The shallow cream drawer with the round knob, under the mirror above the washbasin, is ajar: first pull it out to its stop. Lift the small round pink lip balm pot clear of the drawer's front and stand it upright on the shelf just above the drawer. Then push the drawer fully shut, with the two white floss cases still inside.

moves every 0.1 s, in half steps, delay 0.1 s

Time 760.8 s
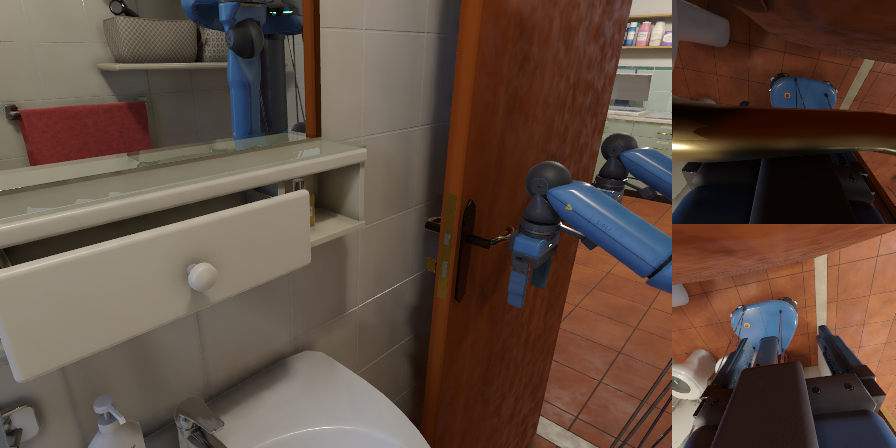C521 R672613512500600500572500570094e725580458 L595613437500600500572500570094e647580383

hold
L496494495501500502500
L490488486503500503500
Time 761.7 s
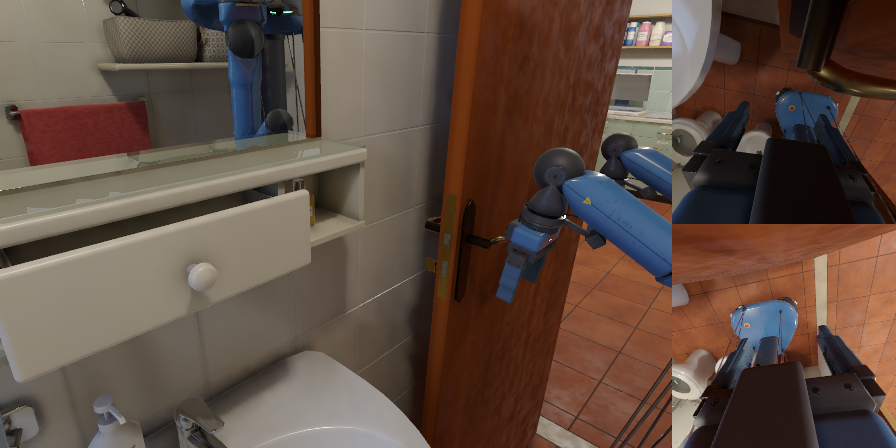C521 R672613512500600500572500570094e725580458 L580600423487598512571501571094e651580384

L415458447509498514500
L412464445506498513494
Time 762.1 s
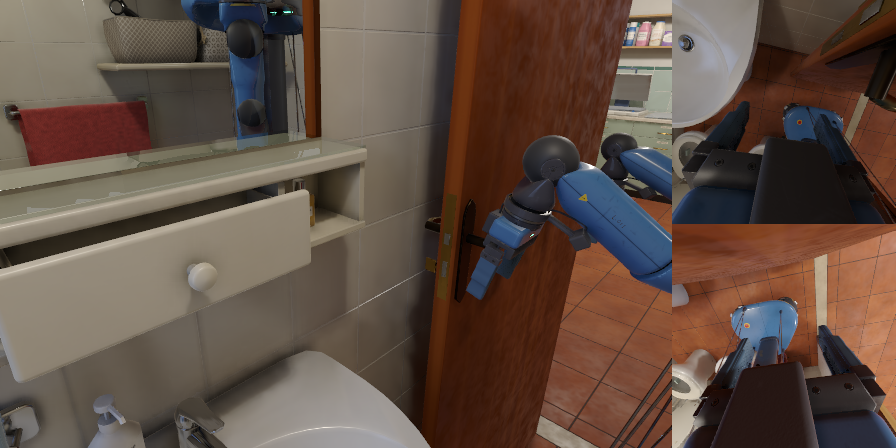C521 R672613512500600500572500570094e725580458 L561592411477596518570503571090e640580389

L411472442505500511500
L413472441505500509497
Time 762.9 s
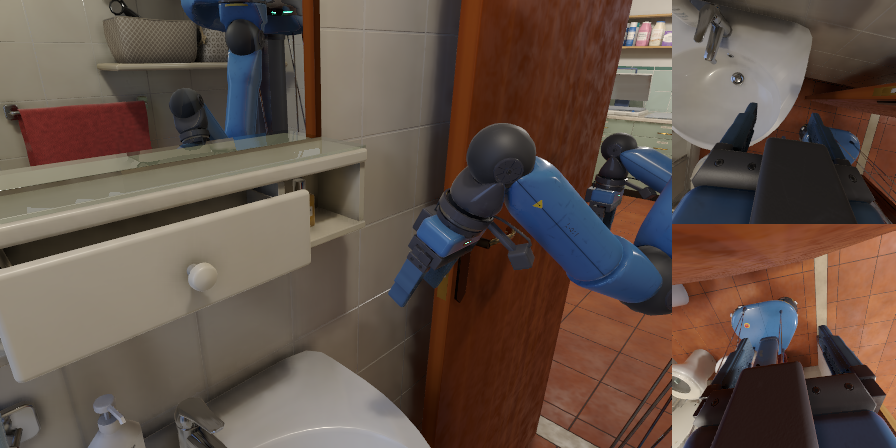C521 R672613512500600500572500570094e725580458 L526581386467591526570505571073e611575384

L416470438502500508500
L417472440502500508497
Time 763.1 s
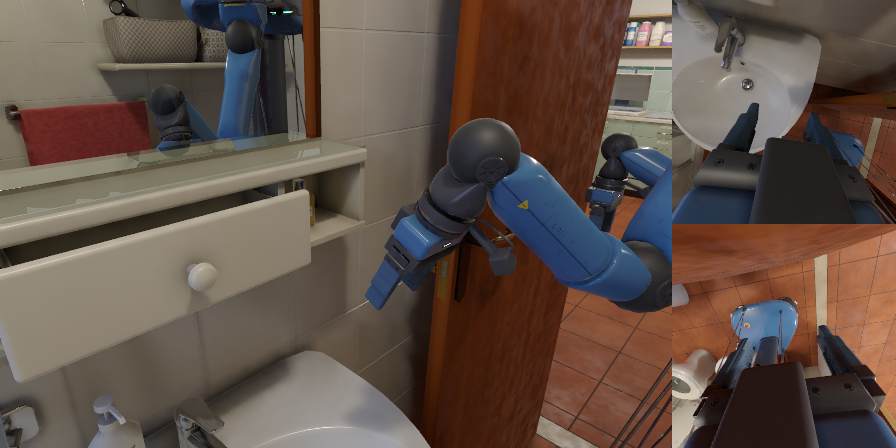C521 R672613512500600500572500570094e725580458 L514577377464589528570506571069e599569378

L417472442504500507500
L415472442504500507500
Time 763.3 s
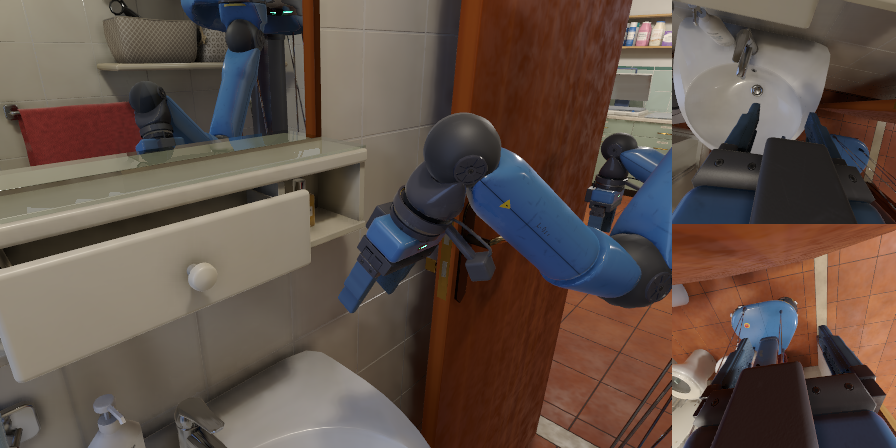C521 R672613512500600500572500570094e725580458 L507575373462588529570506571066e595567376

L416472444505500509500
L417472448505502509500
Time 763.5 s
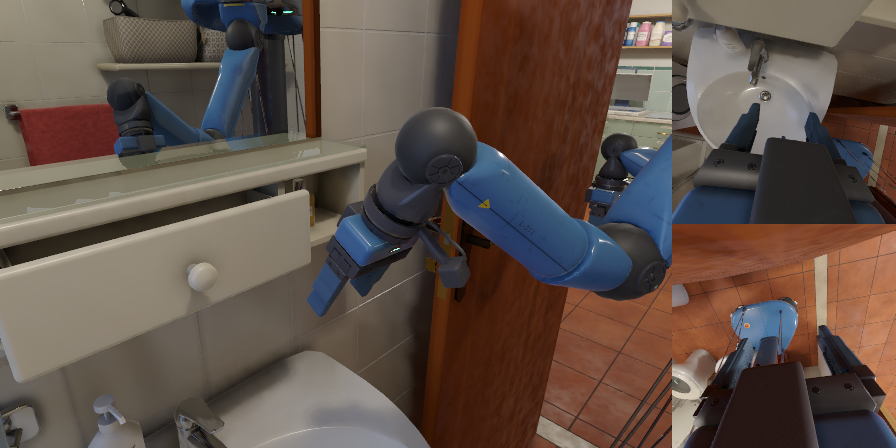C521 R672613512500600500572500570094e725580458 L497572366460586531570507571066e588561372

L422474457502502508500
L431478465502500506500
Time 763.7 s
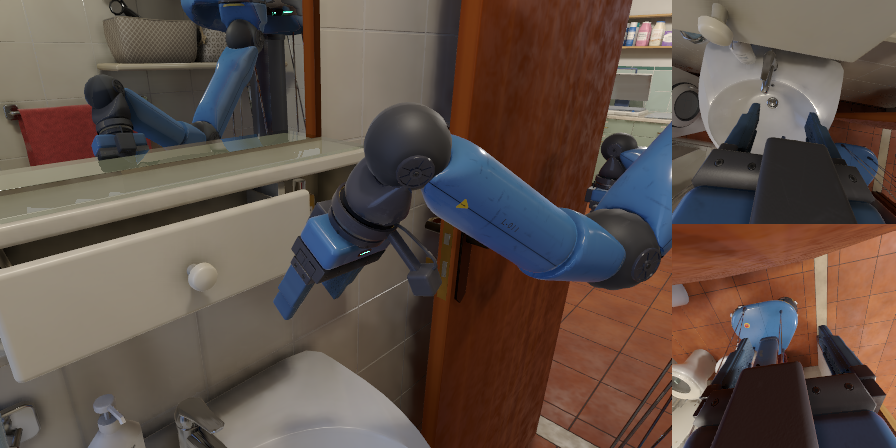C521 R672613512500600500572500570094e725580458 L486568359458584533571508570066e579552366

L442482476504500505500
L451484484
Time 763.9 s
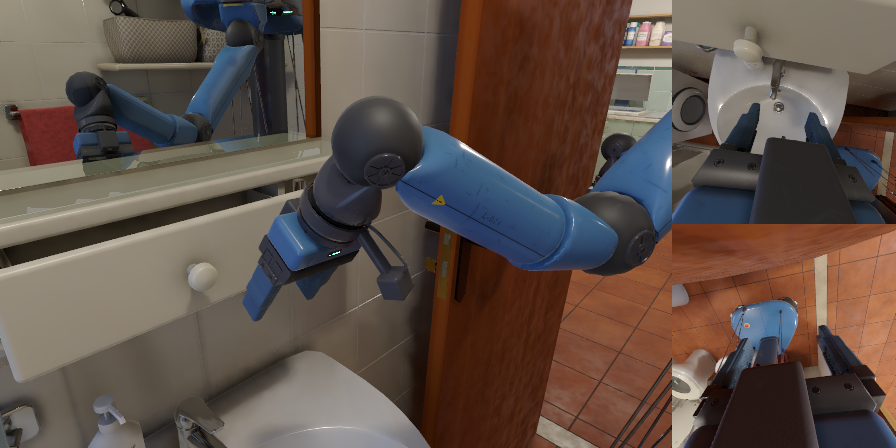C521 R672613512500600500572500570094e725580458 L480566356457583535571508570066e574546363

L462488491501500504500
L469490495501500504500
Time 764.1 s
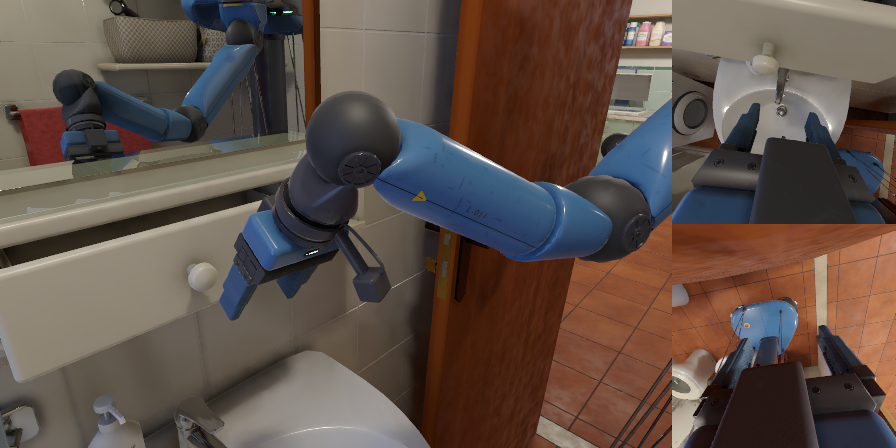C521 R672613512500600500572500570094e725580458 L476565355456583535571508570066e573543362

L478494496
L485496498501500502500
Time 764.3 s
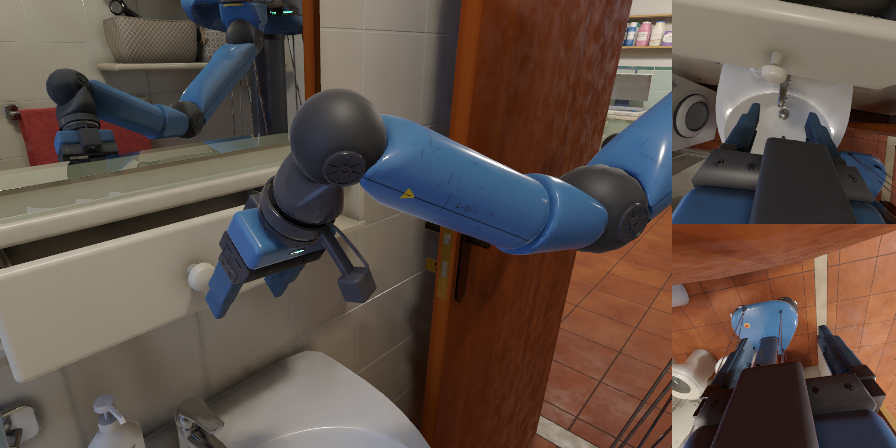C521 R672613512500600500572500570094e725580458 L472564354455582536571508570066e570539361

L491498499
hold
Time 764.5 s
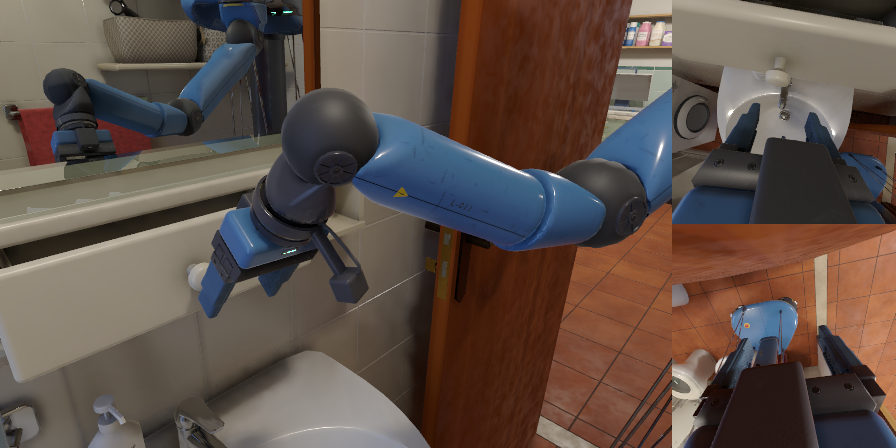C521 R672613512500600500572500570094e725580458 L472564354455582536571508570066e569539361

hold
L500500500
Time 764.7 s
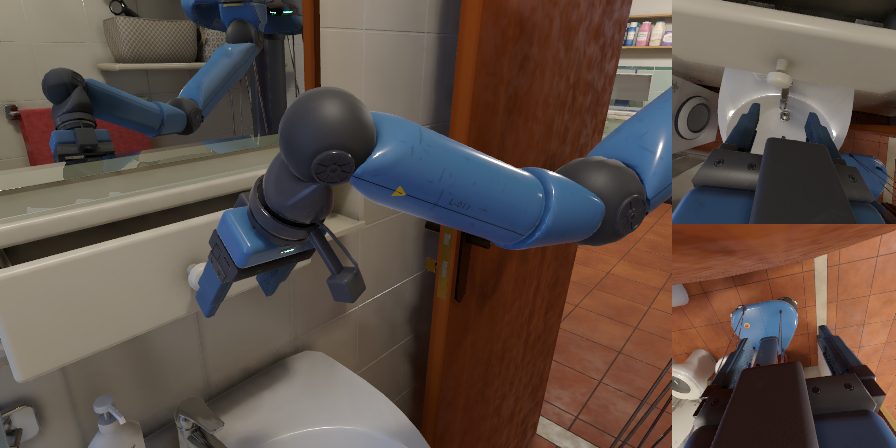C521 R672613512500600500572500570094e725580458 L471564354455582536571508570066e569538361

L490500501
L476498503500500500495
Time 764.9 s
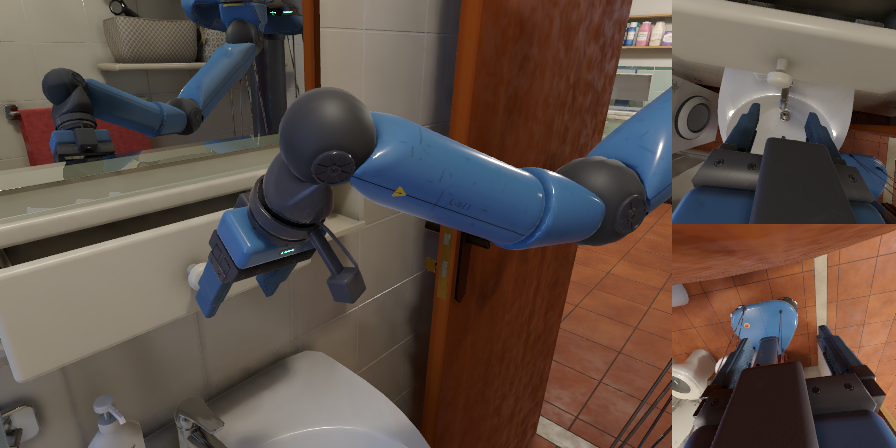C521 R672613512500600500572500570094e725580458 L471564354455582536571508570066e569538361

L464498511
L457498517500500500486
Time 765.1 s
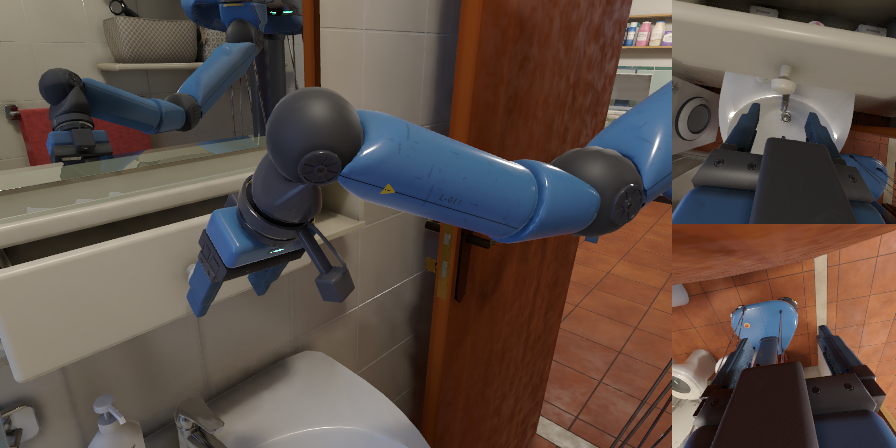C521 R672613512500600500572500570094e725580458 L468564355455582536571508570066e567535361

L460498521
L471498521499500502482
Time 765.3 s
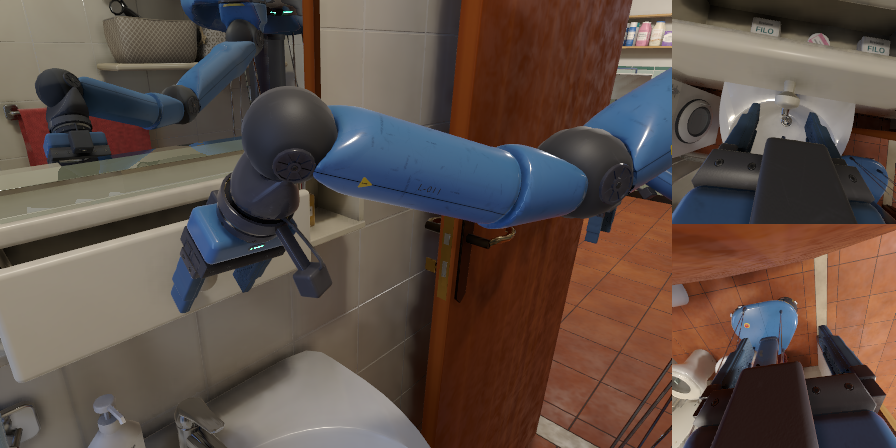C521 R672613512500600500572500570094e725580458 L463564357455582536571508570059e564530362

L481498520
L490498514
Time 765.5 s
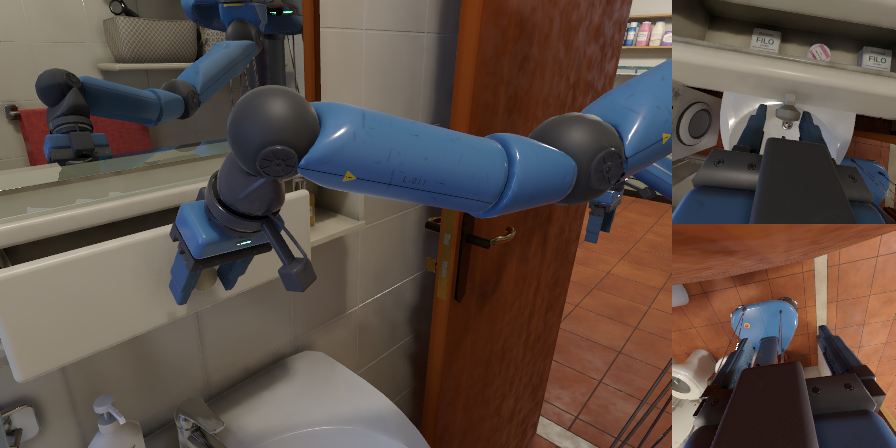C521 R672613512500600500572500570094e725580458 L460564359455582536571509570048e562527363

L495496506
L498498501
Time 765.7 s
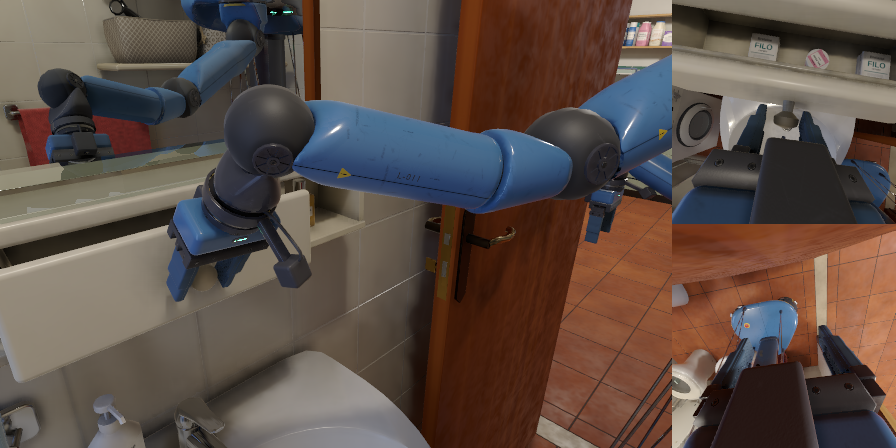C521 R672613512500600500572500570094e725580458 L459564361454582536571509570048e561526363

hold
L500500500500500500460
L500500500500500500460
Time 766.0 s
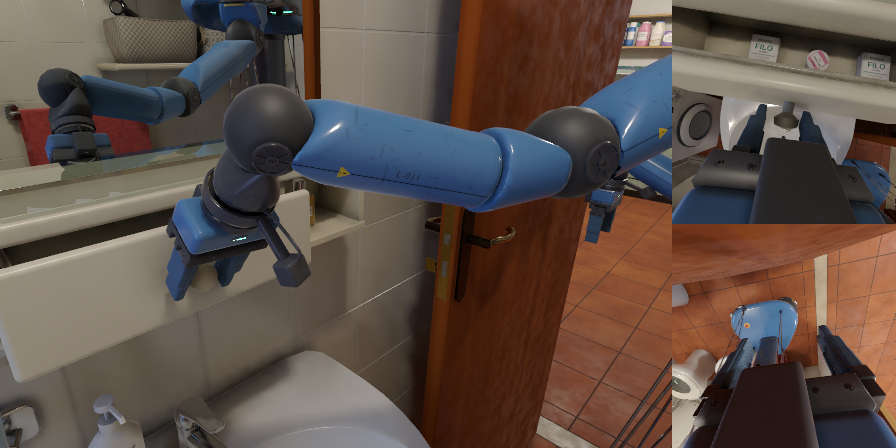C521 R672613512500600500572500570094e725580458 L459563361454581536571509570048e561525364

L500500500500500500460
L502498499500500500460
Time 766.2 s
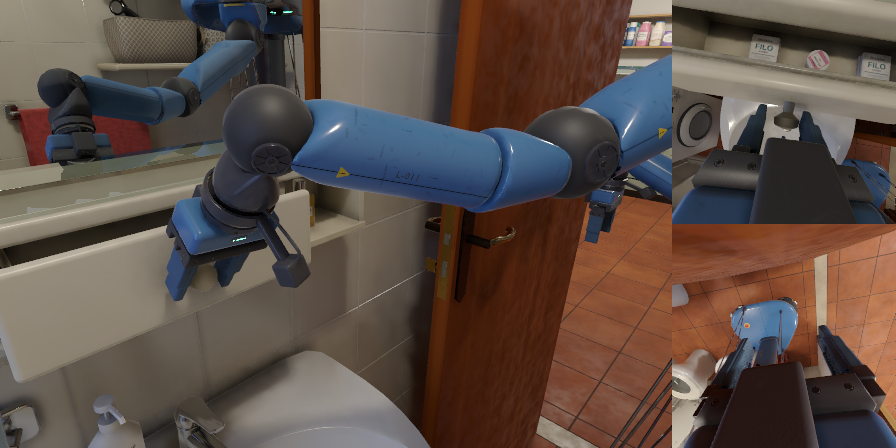C521 R672613512500600500572500570094e725580458 L459564361454581536571509570042e561525364

L496498495500498500466
hold
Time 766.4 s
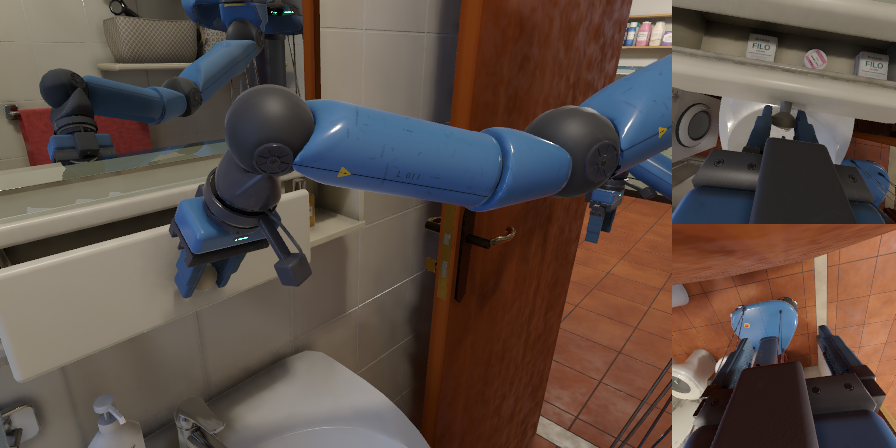C521 R672613512500600500572500570094e725580458 L459564361455582536571509570033e561525364

R499498498 L498498494
L503498489
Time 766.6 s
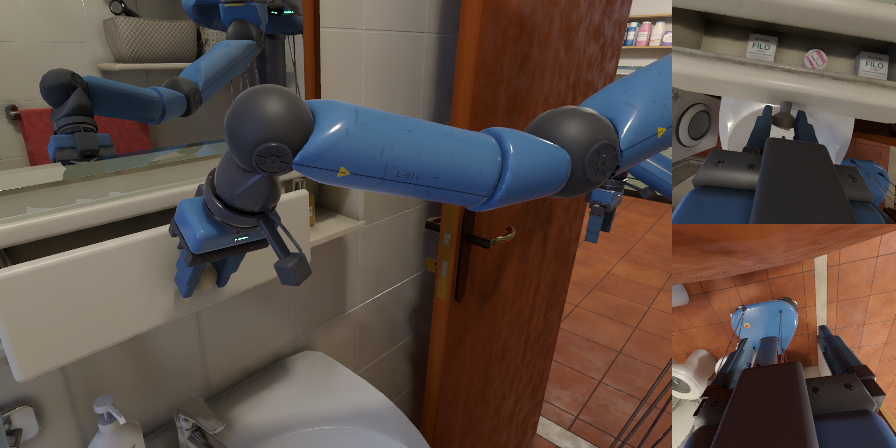C521 R672613512500600500572500570094e725580458 L459564361455582536571509570033e561525364

L509498483
L515498474
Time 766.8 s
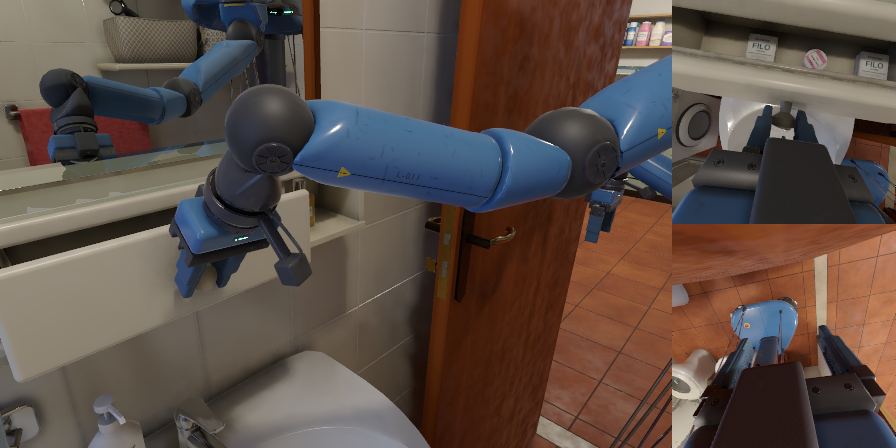C521 R672613512500600500572500570094e725580458 L459564361455582536571509570033e561526364

L522498468
L527498465
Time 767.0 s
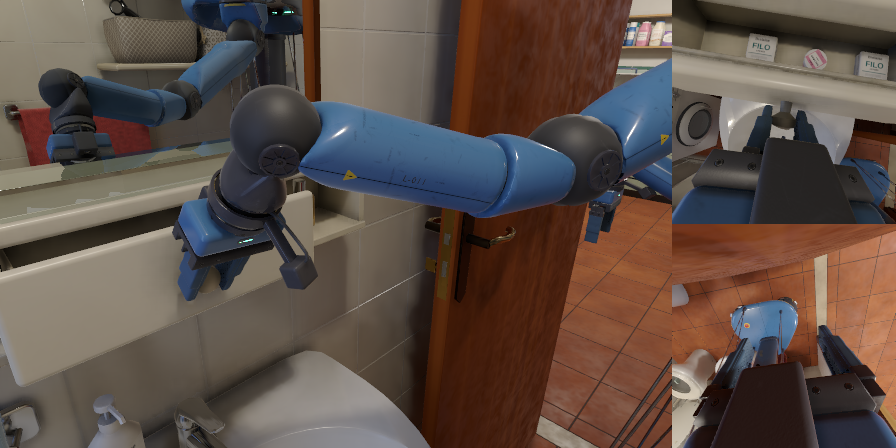C521 R672613513500600500572500570094e725580458 L462564359455582536571509570033e563529362

L527498465
L522498468
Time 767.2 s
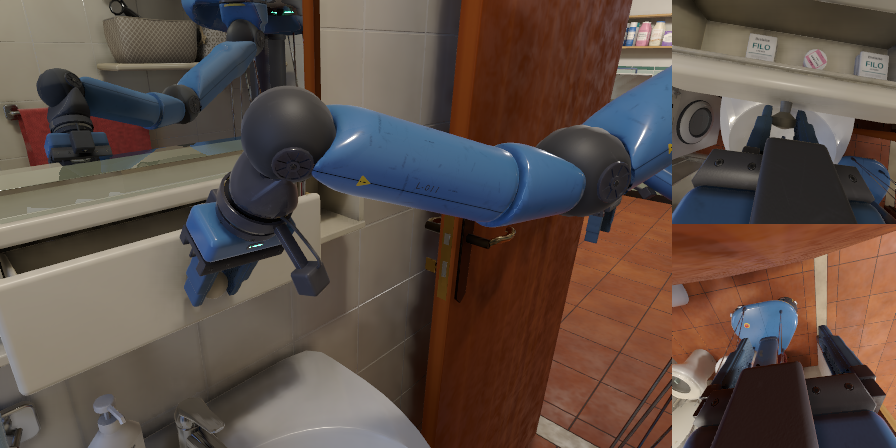C521 R672613513500600500572500570094e725580458 L464564356455582536571509570033e564531361

L517498474
R499500498 L511498480
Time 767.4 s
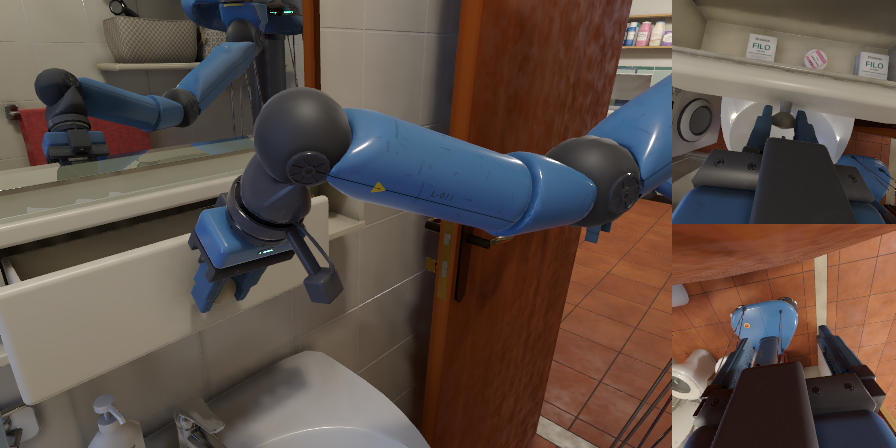C521 R672613512500600500572500570094e725580458 L467564353455582536571509570033e566533360

L506498486
L504498486
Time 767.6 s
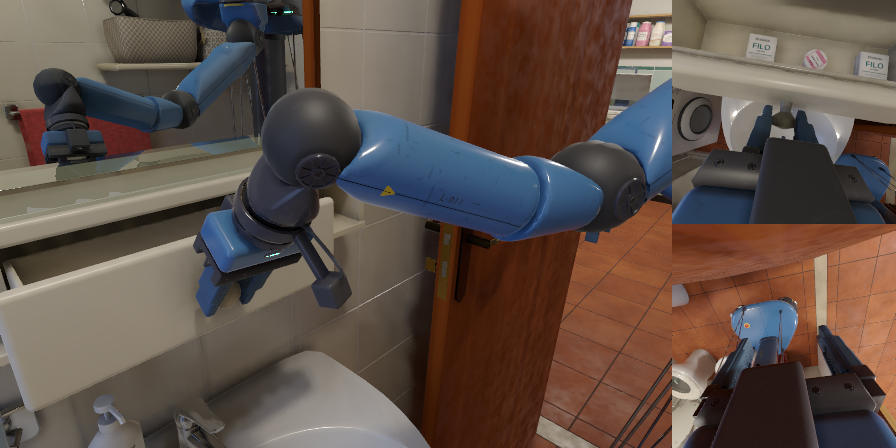C521 R672613512500600500572500570094e725580458 L468564352455582536571509570033e567534359

L505498488
L505498488
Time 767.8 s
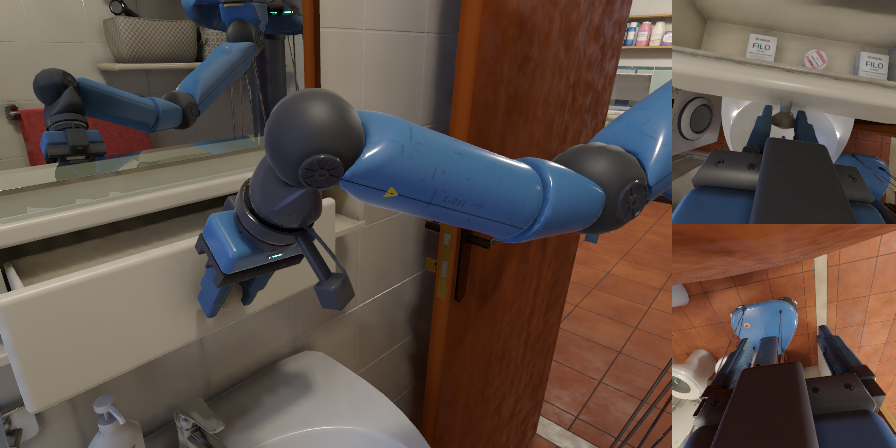C521 R672613512500600500572500570094e725580458 L469564351455582536571509570033e567534359

L505498488
hold
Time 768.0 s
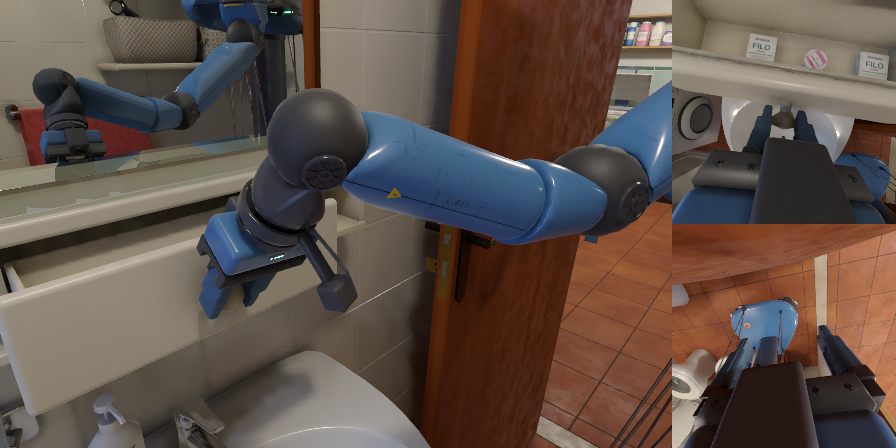C521 R672613512500600500572500570094e725580458 L469564351455582536571509570033e568535359

hold
L499500498500500500500
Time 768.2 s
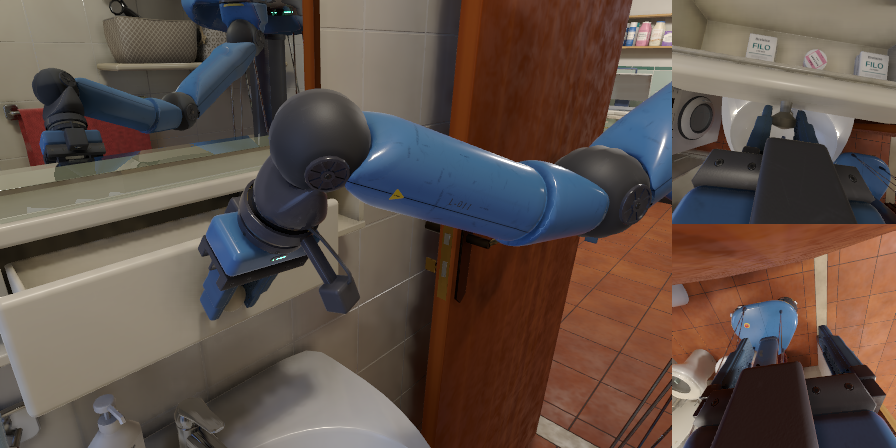C521 R672613512500600500572500570094e725580458 L470564350455581536571509570033e568535359

hold
hold
hold
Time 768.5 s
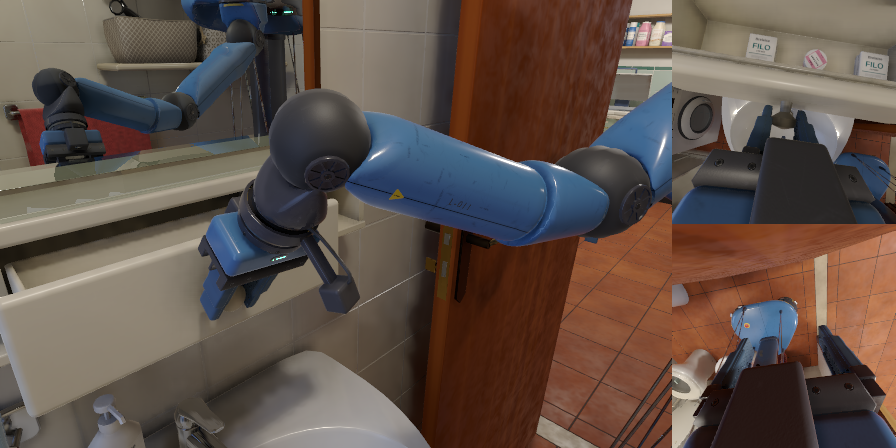C521 R672613512500600500572500570094e725580458 L470564350455581536571509570033e568535359

L499500498500500500519
hold
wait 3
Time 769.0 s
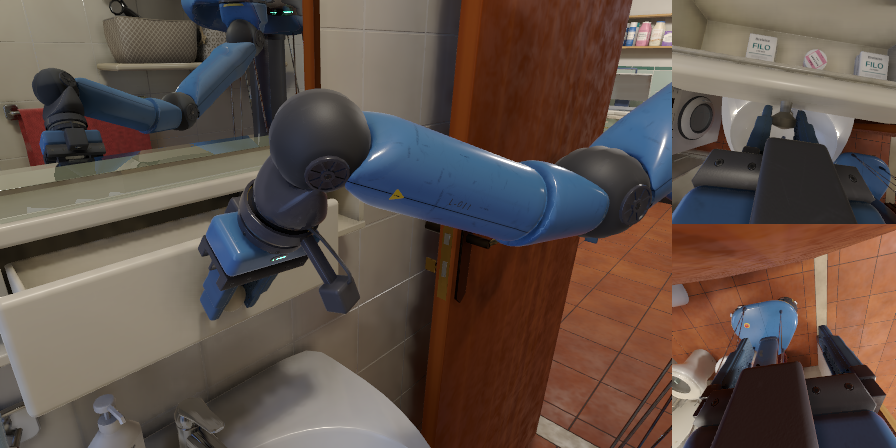C521 R672613512500600500572500570094e725580458 L470564350455581536571509570033e568535359

hold
L502498499
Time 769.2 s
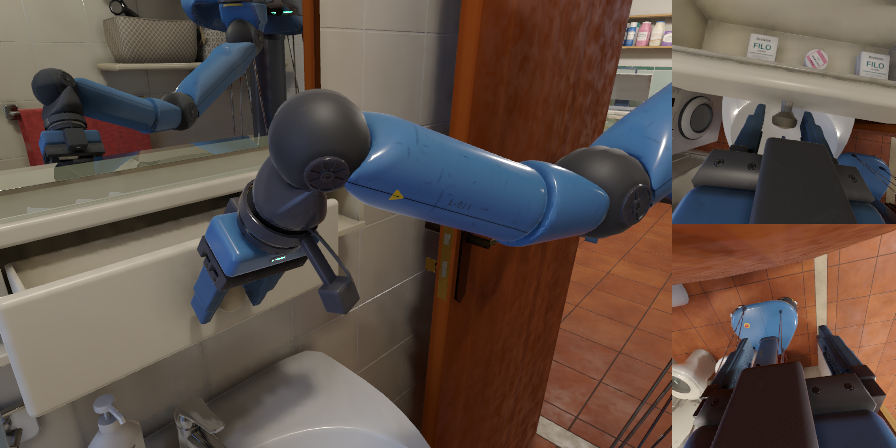C521 R672613512500600500572500570094e725580458 L469564350454581536571509570052e568535359

L505488496
L508476491499498498500
